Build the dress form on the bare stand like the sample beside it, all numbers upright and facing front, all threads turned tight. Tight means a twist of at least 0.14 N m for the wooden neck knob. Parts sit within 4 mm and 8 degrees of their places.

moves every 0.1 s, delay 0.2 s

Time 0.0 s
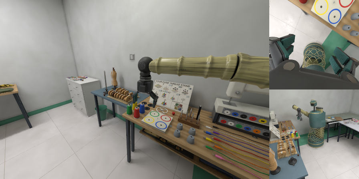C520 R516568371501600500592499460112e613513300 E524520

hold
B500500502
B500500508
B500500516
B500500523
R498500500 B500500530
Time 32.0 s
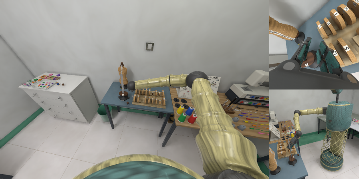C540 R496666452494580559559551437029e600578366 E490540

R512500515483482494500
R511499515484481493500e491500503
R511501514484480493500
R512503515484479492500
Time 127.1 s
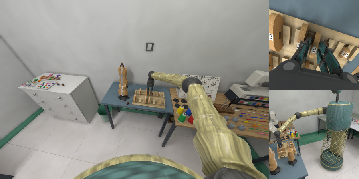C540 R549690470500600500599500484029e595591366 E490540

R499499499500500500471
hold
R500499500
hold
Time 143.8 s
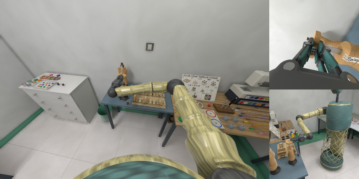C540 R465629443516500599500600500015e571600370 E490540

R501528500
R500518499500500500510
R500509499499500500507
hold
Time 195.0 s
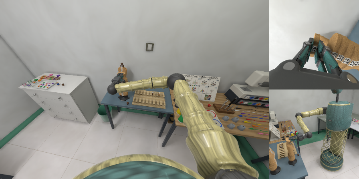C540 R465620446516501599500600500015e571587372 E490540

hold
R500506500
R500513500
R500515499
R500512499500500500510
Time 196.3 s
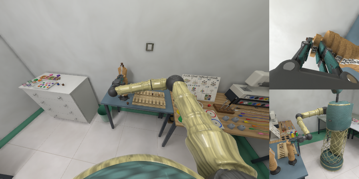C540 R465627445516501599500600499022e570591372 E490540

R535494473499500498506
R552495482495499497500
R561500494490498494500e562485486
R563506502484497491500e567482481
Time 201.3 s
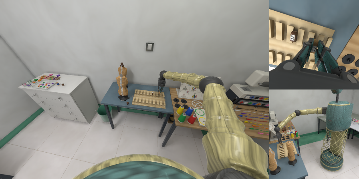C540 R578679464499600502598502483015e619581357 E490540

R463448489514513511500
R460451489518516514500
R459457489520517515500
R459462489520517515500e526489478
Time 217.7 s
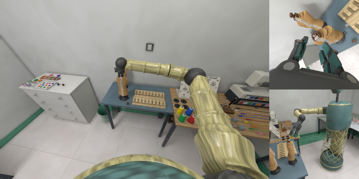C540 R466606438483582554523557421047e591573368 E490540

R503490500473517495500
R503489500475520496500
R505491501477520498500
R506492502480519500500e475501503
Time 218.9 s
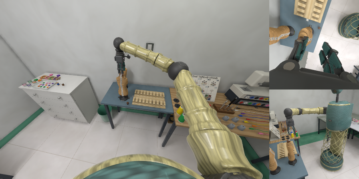C540 R470602439500600500484500401047e568567372 E490540

R507500491
R515504482
R523519475
R525537473
R518553480e531531495
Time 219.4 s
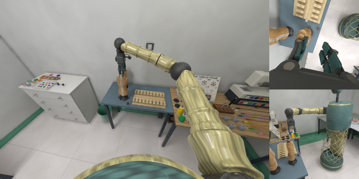C540 R475603434500600500484500401047e578570371 E490540

R510563489
R504567494
R502567496e506533497
R502566498e502535497
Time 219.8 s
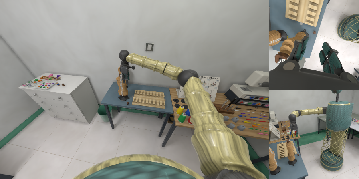C540 R482628426500600500484500401047e588583369 E490540

R501566499e501534496
R500566499e499531496
R500567499e497530496
R500563500e497528495
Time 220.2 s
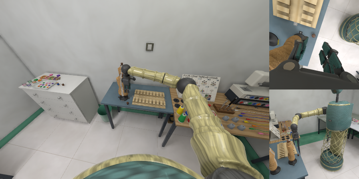C540 R482657425500600500484500401047e588598368 E490540

R500558499e495528495
R500545499
R500529500
R499512500
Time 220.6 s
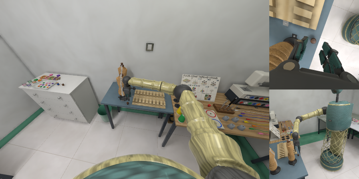C540 R482684425500600499484499401047e585609366 E490540

R499503499
hold
hold
R498506501
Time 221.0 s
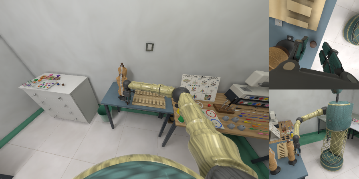C540 R482689425500600500484500401047e585611366 E490540

R496513501
R497519501
R499522501
R500518500
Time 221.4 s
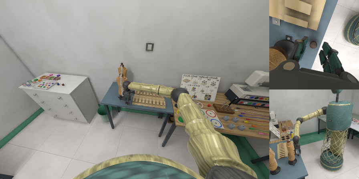C540 R481695426500600499484499401047e583613365 E490540

R500512500
R499506500
hold
hold
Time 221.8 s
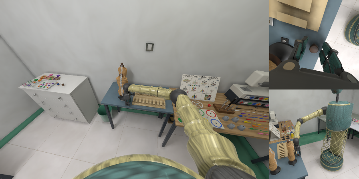C540 R481701426500600500484500401047e581616365 E490540

R500499499500500500460
R500499499500500500460
R500500500500500500460
R500500500500500500464
hold
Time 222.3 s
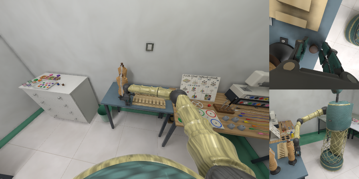C540 R481701426500600500484500401026e582615365 E490540

hold
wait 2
R500489500e503498500
R500477500e505493501
R500465500e506485503
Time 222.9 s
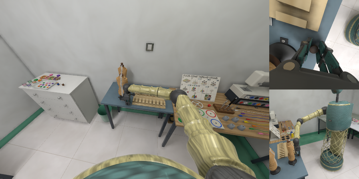C540 R481700426500600500484500401025e582615365 E490540

R500457500500499500500e505480505
R499447501500496500500e506475505
R499442501500491500500e506472505
R498439502500482500500e504470505
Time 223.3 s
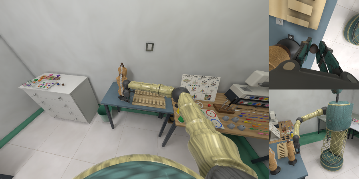C540 R481683426500600500485500401025e585607366 E490540

R498438503499473500500e501469505
R498439504499466499500e498468505
R497440505500461499500e496467505
R495441507500459500500e492470505
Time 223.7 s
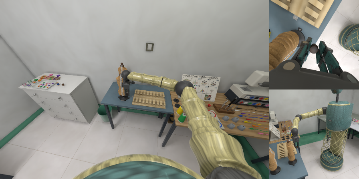C540 R480657427499600500518500402025e586593369 E490540

R495443510500459500500
R494446513500459500500
R491448516500460499500
R489453520500462499500
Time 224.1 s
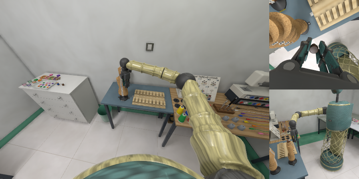C540 R479631431499600500572501431025e582579370 E490540

R487458525501463500500e470479505
R485464531501465500500e464482504
R483472535501468500500e457483503
R480485540501475500500e450488501
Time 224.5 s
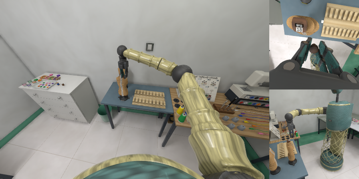C540 R474611441500600499598500481025e569570372 E490540

R478496543501481500500e440494500
R482504535502488500500e449497499
R488508524
R495505512502499499500
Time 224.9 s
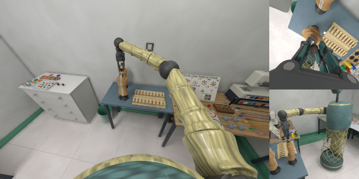C540 R464606459499600498598501518025e545565372 E490540

R499502504
hold
hold
hold
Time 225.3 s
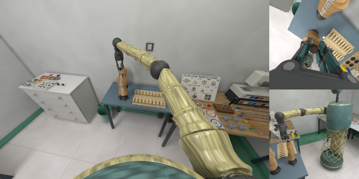C540 R463607463500600500598500519025e540565371 E490540

hold
R502500490
R505501481
R507505480
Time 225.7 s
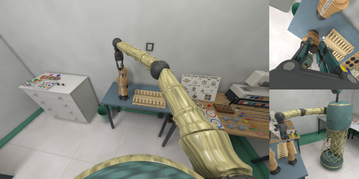C540 R463607462500600500598500519025e543565372 E490540

R506509483
R502507490
hold
hold
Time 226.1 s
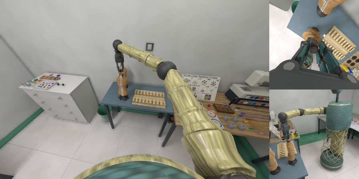C540 R465610454500600500598500519025e553568373 E490540

hold
R500500500500502500500
R500501500500515500500
R500502500500528500500
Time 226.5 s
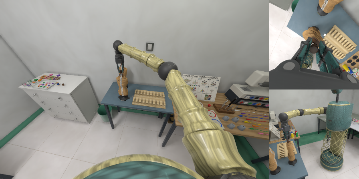C540 R465610454500600500598500518025e553568373 E490540

R500503499500533500500
R500503499500534500500
R499503500500535500500
R499503500500535500500
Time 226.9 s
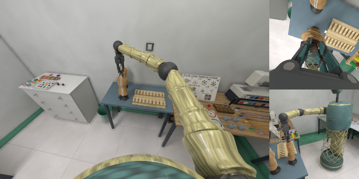C540 R465610454500600500597500477025e553568373 E490540

R498503500500534501500
R498502500500535501500
R498501500500535501500
R497502501501534500500
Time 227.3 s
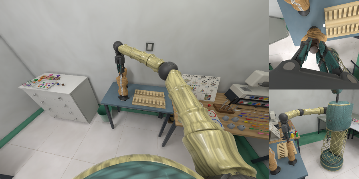C540 R466611454500600499572499431025e553568373 E490540

R497502501501535500500
R497502501501535501500
R498502502501534501500
R499502502501534501500
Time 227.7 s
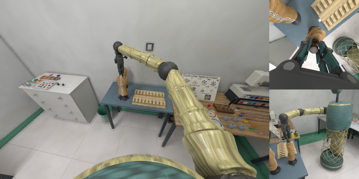C540 R465612454501600499527499404025e553567373 E490540

R499502502501535501500
R499502502501535500500
R499502502500534500500
R499502502500534500500
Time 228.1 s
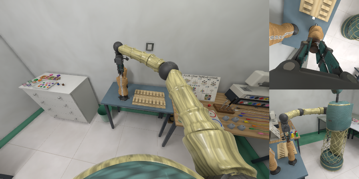C540 R465612454500600500474499403025e553567373 E490540

R499502502501535500500
R499503502501535500500
R499503501500535500500
R499503501500535500500
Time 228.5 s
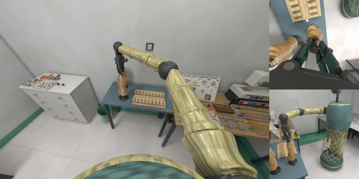C540 R465612454500600500429500430025e553566373 E490540

R499503501500535500500
R499503501500534501500
R499503501501534500500
R499502501500535500500
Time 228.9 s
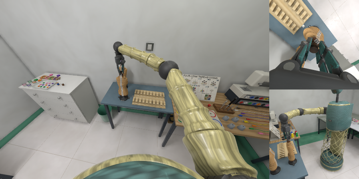C540 R465612454500600499403500476025e553566373 E490540

R498502501500535500500
R498503501500535500500
R498503501500534501500
R498503501500534501500
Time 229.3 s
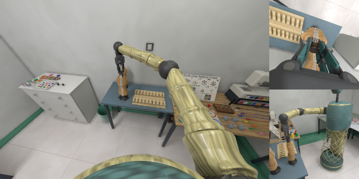C540 R466612454501600500404501528025e553565373 E490540

R497503501500535501500
R497503501501535500500
R497503502501534500500
R497503502500535501500
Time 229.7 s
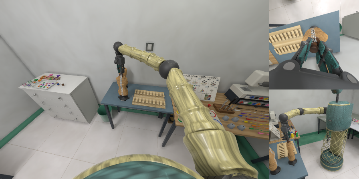C540 R466612454500600499432501573025e553564373 E490540

R497503502501535501500
R497503502501534501500
R498503502501535501500
R498502503501535501500
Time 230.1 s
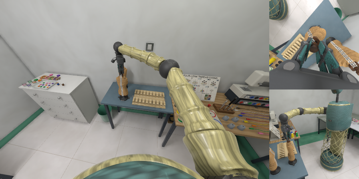C540 R466612454501600499478501598024e553564373 E490540

R498501503500532501500
R498501503501520501500
hold
hold
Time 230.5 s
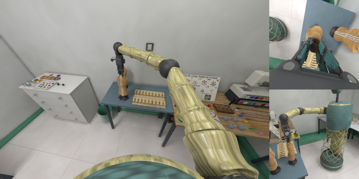C540 R465613454500600499526501596024e554563373 E490540

hold
R499501501500500500500
hold
hold
hold
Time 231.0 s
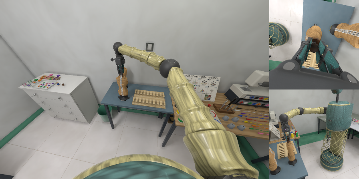C540 R465613453500600499529501596024e554563372 E490540

R499500500500500500500
hold
hold
hold
R499500500500500500500
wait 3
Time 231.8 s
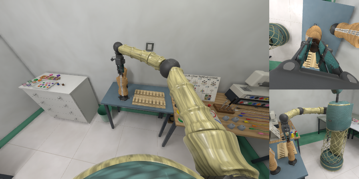C540 R465613453500600499530500595024e554563372 E490540

R500500500500500500512
hold
hold
hold
R500499499500499500500
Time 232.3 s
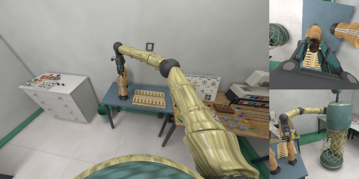C540 R466613453500600499530500595036e554563372 E490540

R500501500
R500502501501496501500
R500502501501480501500
R501500500500462500500
R500500500500453499500
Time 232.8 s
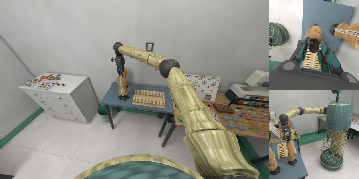C540 R466613453500600500523500597036e555563372 E490540

R499500500500450500500
R499500500500450500500
R500499500501451500500
R500499499501451500500
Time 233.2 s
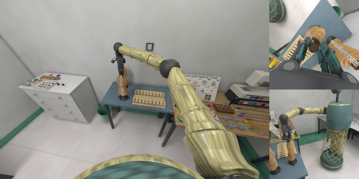C540 R466613454500600500454500589036e555564372 E490540

R500499499500451500500e501504500
R500500500500451500500
R500501500500450500500
R500500500500450500500
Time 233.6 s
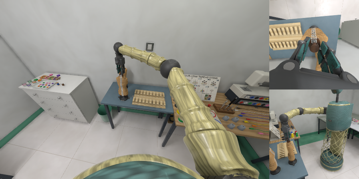C540 R466613454500600500406500533036e555564372 E490540

R499500499501451500500
R499500499501451500500
R500500500500451500500
R500499500500451500500e500504500
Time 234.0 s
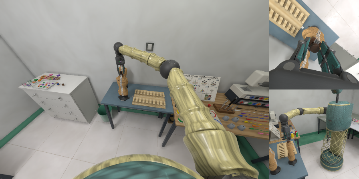C540 R466613453499600500409500459036e555565372 E490540

R500500500500451500500
R500500500500451500500
R499499500501451500500
R499499499501450500500
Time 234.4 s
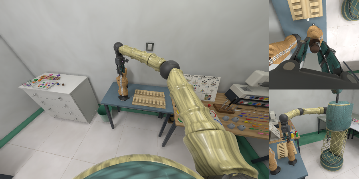C540 R466613454500600500461499408036e555566372 E490540

R500500499500451500500
R500500500500451500500
R500500500500451500500
R500500500501451500500e500503501
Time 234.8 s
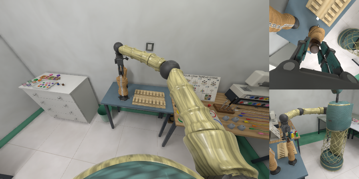C540 R466613454499600500535500406036e555565372 E490540

R500500499501451500500
R500500499500450499500
R500499500500451499500
R499499500500451500500
